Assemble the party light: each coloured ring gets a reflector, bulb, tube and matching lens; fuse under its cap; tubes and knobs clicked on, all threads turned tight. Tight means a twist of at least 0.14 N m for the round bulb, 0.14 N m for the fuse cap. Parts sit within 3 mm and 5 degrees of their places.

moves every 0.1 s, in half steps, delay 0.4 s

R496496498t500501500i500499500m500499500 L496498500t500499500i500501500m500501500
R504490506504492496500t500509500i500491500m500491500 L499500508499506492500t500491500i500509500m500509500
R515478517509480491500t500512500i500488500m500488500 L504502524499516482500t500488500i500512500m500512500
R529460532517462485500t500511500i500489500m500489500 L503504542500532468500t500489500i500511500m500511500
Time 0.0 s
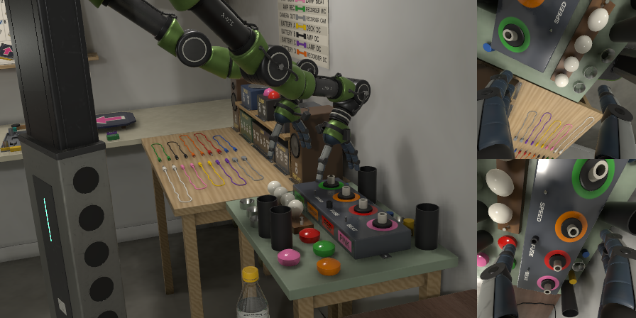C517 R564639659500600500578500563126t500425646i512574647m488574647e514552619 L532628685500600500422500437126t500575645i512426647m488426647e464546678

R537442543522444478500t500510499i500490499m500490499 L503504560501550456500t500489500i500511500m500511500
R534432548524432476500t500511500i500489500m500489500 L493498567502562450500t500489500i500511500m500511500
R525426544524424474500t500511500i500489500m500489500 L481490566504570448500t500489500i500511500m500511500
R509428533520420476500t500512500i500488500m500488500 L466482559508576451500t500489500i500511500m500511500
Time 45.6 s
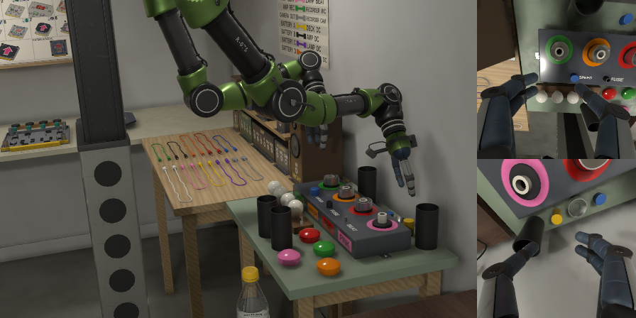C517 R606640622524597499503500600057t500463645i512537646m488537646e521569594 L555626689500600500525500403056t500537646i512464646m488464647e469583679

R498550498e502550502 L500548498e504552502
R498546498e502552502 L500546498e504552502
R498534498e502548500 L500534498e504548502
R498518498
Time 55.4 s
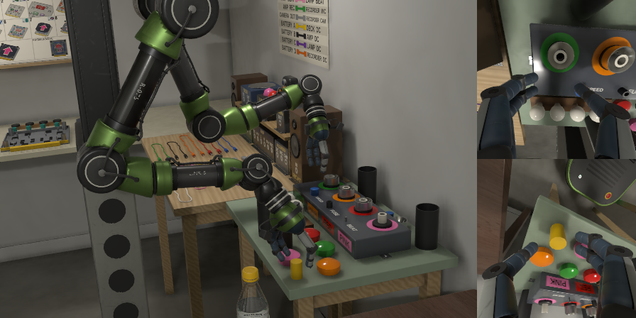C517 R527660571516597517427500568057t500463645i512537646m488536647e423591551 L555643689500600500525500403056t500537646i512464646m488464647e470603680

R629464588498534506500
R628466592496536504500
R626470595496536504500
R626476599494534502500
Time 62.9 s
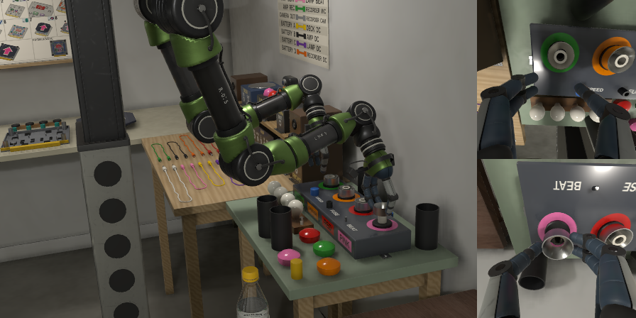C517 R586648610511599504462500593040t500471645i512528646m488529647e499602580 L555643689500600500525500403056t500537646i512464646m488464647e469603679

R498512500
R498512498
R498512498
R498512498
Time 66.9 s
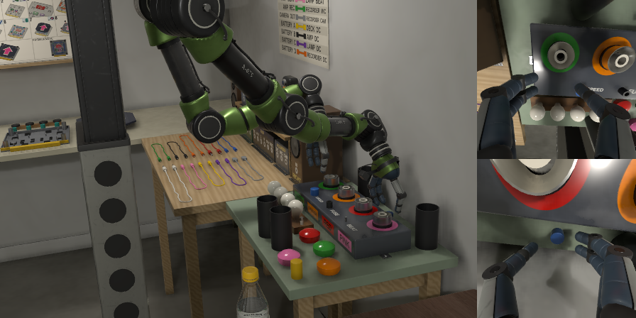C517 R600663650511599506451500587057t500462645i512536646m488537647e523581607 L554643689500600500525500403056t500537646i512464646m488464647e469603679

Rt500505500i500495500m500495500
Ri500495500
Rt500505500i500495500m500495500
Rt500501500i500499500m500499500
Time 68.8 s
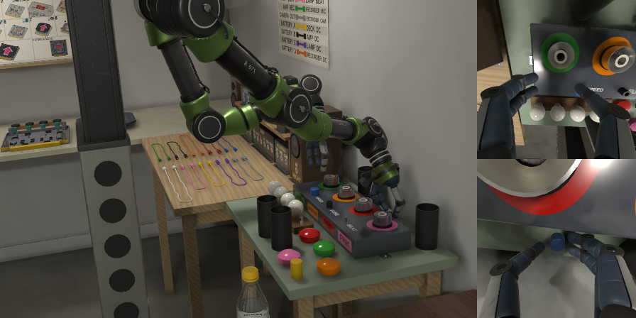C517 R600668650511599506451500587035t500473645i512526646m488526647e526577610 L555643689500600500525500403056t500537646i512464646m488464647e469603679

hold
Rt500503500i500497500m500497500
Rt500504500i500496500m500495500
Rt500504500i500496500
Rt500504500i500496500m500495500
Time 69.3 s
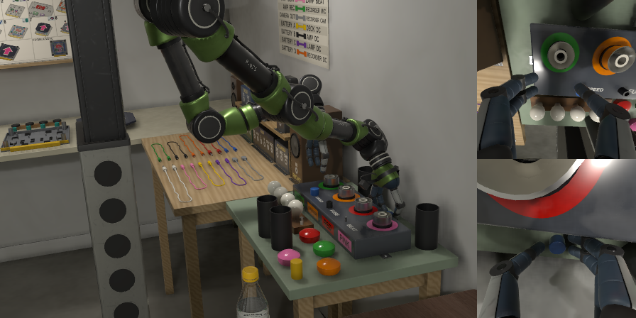C517 R600670650511599506451500587035t500473645i512526646m488526647e527576611 L555643689500600500525500403056t500537646i512464646m488464647e469603679

Rt500504500i500496500m500495500
Rt500504500i500496500m500495500
Rt500504500i500496500m500495500
Rt500499500i500496500m500499500
Ri500496500
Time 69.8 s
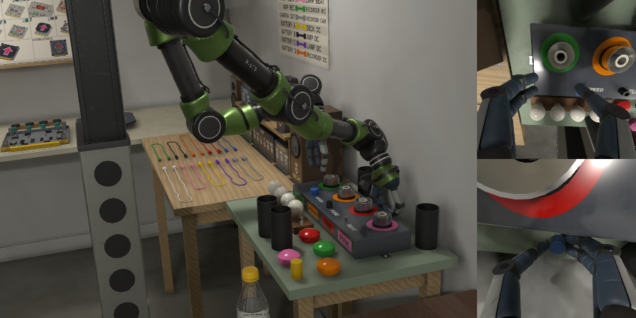C517 R600670650511599506451500587026t500478645i512522646m488521647e527576611 L555643689500600500525500403056t500537646i512464646m488464647e469603679

Ri500496500m500500499
Ri500496500
Ri500495500
Rt500503499i500499499m500498499
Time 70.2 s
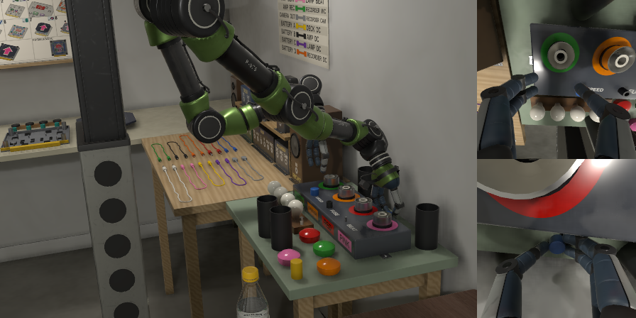C517 R600670650511599506451500587020t500480645i512517646m488518647e527576611 L555643689500600500525500403056t500537646i512464646m488464647e469603679

Rt500505498i500498498m500496499
R498494498t500504499i500499499m500497500
R498470496500504500500t500504499
R499442490500508502500t500504499i500497499m500497499
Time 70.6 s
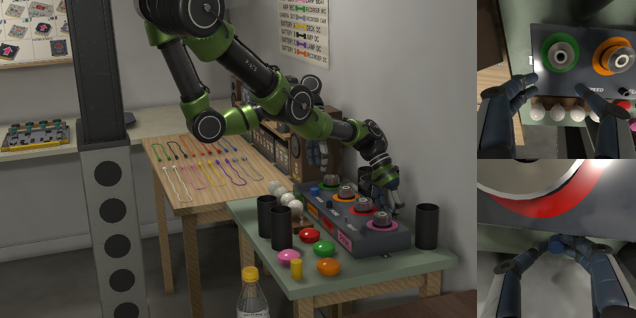C517 R600670650511599506451500587020t500478645i512514647m488518646e527576611 L555643689500600500525500403056t500537646i512464646m488464647e469603679

R494410470502522504500t500505499i500496499m500495499
R484390449502534506500i500495498m500495498
R457392431502530506500t500506498i500495498m500494498
R428408421500514504500t500507498i500494498
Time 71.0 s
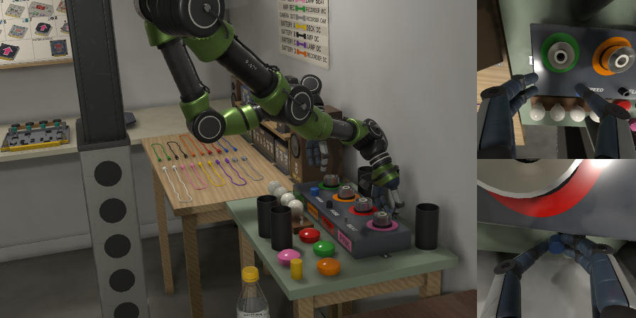C517 R600668650511599506451500587019t500480645i512515646m488517647e526577610 L555643689500600500525500403056t500537646i512464646m488464647e469603679

R399436416498494502500
R381462413498480498500m500494498
R373492412498476498500
R375516411498476496500
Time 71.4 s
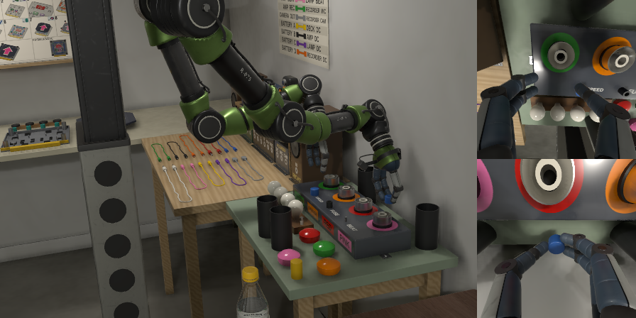C517 R598652644509599506465498594018t500480645i512514646m488516646e520586602 L555643689500600500525500403056t500537646i512464646m488464647e469603679

R392526422498480498500
R415528438498482498500
R445518460500488498500t500505499i500496499
Rt500504499i500497499m500496499
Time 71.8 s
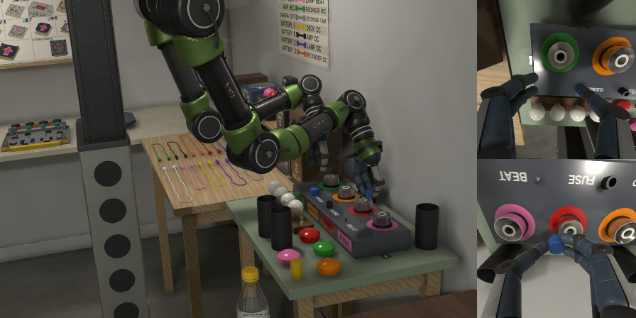C517 R580644630510599506459498591017t500480645i512514646m488516646e501600588 L554643689500600500525500403056t500537646i512464646m488464647e469603679

R489502493500498500500
hold
hold
hold
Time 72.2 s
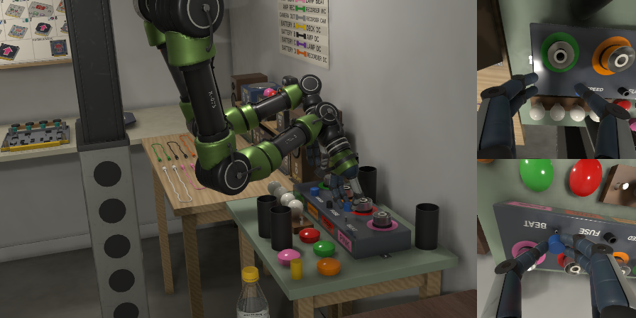C517 R565649619511599506449500586017t500480645i512514646m488516646e485606575 L554643689500600500525500403056t500537646i512464646m488464647e470603679

hold
hold
hold
hold
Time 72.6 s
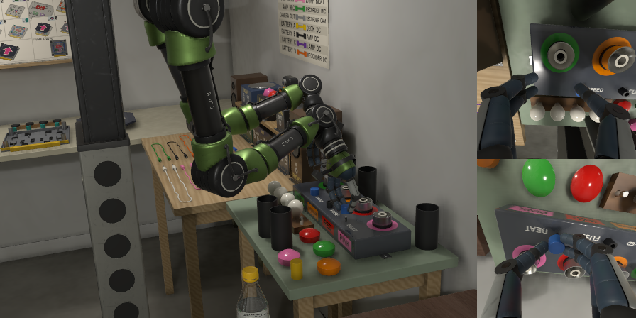C517 R564649618510599506448500586018t500480645i512514646m488516646e484606573 L555643689500600500525500403056t500537646i512464646m488464647e470603679

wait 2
R498502500
R498504500
R498508502
R500510504
R500510504
R500510502
R498510500
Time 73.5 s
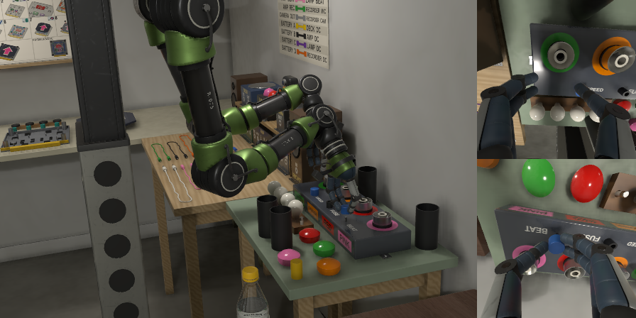C517 R564649618510599506448500586018t500480645i512514646m488516646e484606574 L555643689500600500525500403056t500537646i512464646m488464647e470603679

R498512498m500495498
R498512498
R498512498
R498512498
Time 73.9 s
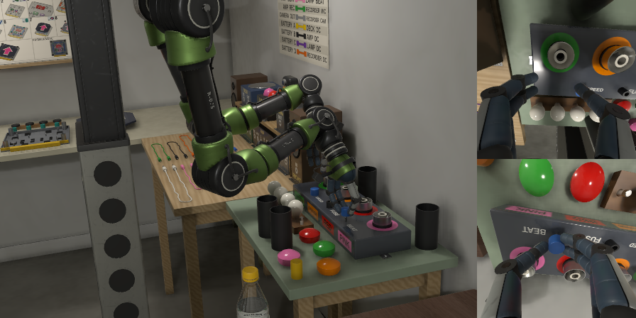C517 R564651619510599506449500586018t500480645i512514646m488516646e484606574 L555643689500600500525500403056t500537646i512464646m488464647e470603679

R498512498
R498510498
hold
hold
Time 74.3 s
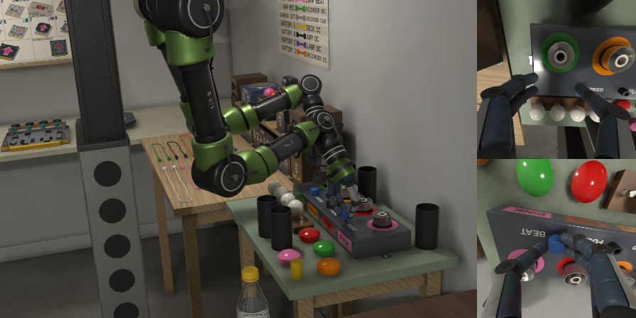C517 R564653619510599506448500586018t500480645i512514646m488516646e484606574 L555643689500600500525500403056t500537646i512464646m488464647e470603679

hold
R498504500
R498510500t500509497i500494498m500492497
R498514500t500515494i500489496m500487495
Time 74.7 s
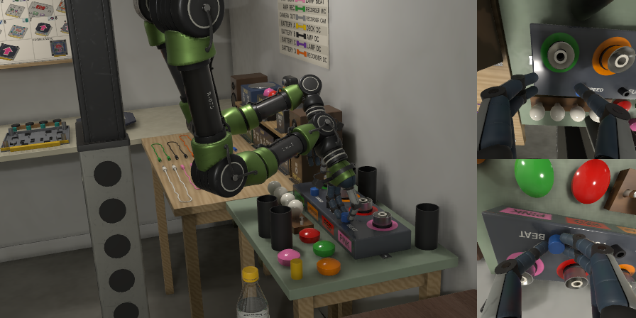C517 R564655619510599506448500586018t500480645i512514646m488516646e484606573 L555643689500600500525500403056t500537646i512464646m488464647e470603679

R498516500t500517493i500488495m500486494
R498518500t500519492i500486495m500484494
R498520498t500521491i500485494m500483493
Rt500522490i500484494m500482492
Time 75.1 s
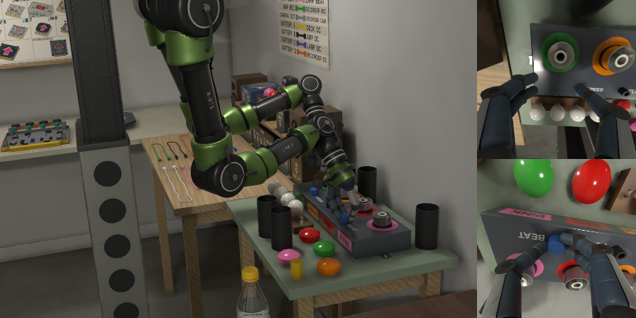C517 R564656619511599506448500586017t500480645i512513646m488515645e484606573 L554643689500600500525500403056t500537646i512464646m488464647e470603679

R498516498i500484493m500483494
R498508498
R498500498
R498494498
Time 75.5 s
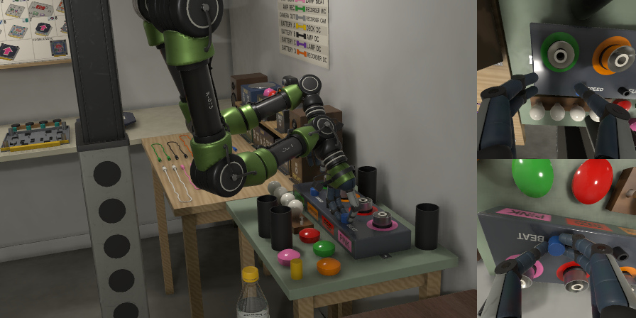C517 R564657619511599507448500586015t500482644i512512645m488515645e484606573 L554643689500600500525500403056t500537646i512464646m488464647e470603679

R498490498
R498490500
R498490500t500517493i500487495m500486495
hold
Rt500520492i500485494m500484494
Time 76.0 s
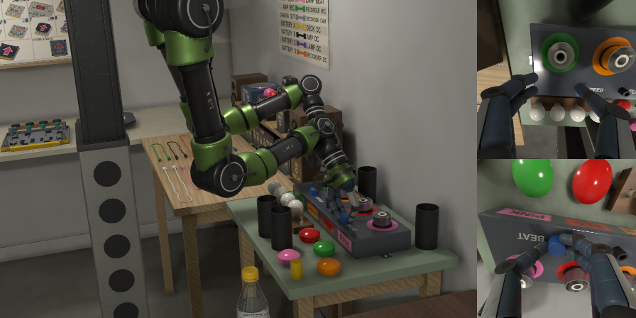C517 R564657619510599507448500586015t500482644i512512645m488515645e484606573 L555643689500600500525500403056t500537646i512464646m488464647e470603680

Rt500522490i500483493m500482493
hold
R498498500
Ri500483492
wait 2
R498498500
hold
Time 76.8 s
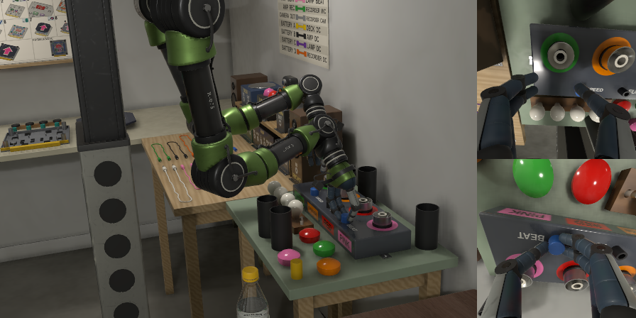C517 R564656619510599507448500586015t500481644i512512646m488515646e484606573 L555643689500600500525500403056t500537646i512464646m488464647e469603679

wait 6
Rt500518492i500487494m500486494
Rt500507497i500495498m500494498
Rt500499500i500501500m500501500
Rt500498500i500502500m500502500
Rt500498500i500503500m500503500
Rt500497500i500504500m500504500
R498500498t500493500i500511500m500509500
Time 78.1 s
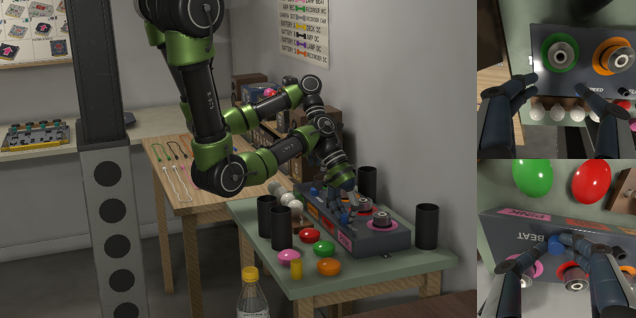C517 R564656619510599507448500586016t500480644i512512645m488515646e484606573 L555643689500600500525500403056t500537646i512464646m488464647e470603679

Ri500510501
R498500498t500497501m500506501
Rt500501501
R498496498
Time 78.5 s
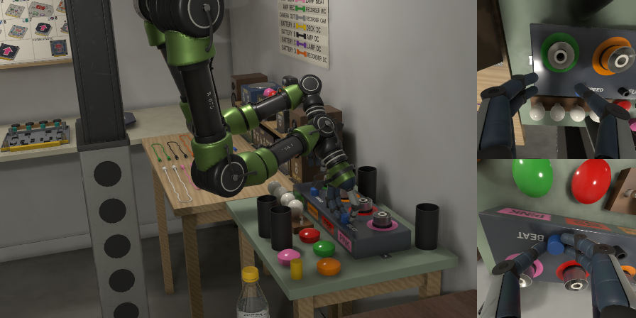C517 R564656619510599506448500586023t500477645i512516646m488518646e484606574 L555643689500600500525500403056t500537646i512464646m488464647e470603679

R498480498t500501500i500501500
R496460498500496502500
R488452505502482504500
R477454514502464506500
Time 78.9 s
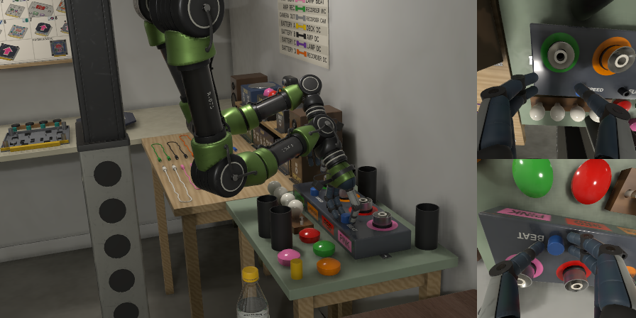C517 R564656619510599506448500586035t500473645i512525646m488526647e484606573 L555643689500600500525500403056t500537646i512464646m488464647e470603679

R462468525503438508500
R448480534501416512500
R439492541501402514500
R435502543499394514500
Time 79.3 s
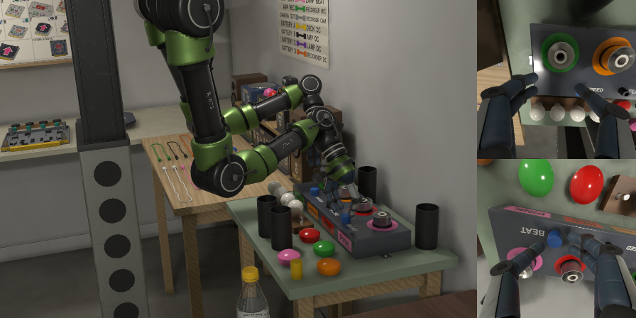C517 R563651619509599508444499583035t500473645i512525646m488526647e484606573 L555643689500600500525500403056t500537646i512464646m488464647e470603679

R433512545497392514500
R433522545495390514500
R435530547495392512500
R437536545493396511500
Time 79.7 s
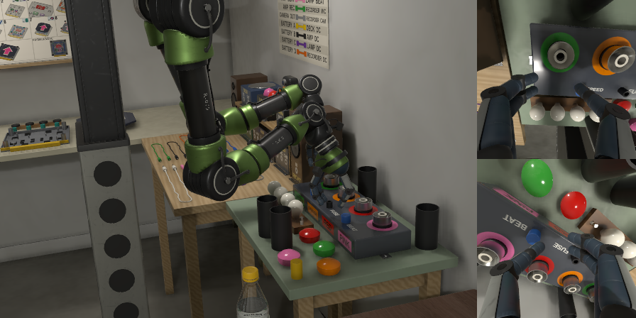C517 R554648625497600509412493548035t500473645i512525646m488526647e480606570 L554643689500600500525500403056t500537646i512464646m488464647e470603679

R449536538493412509500
R460532529494430506500
R477522518496456504500
R489512509
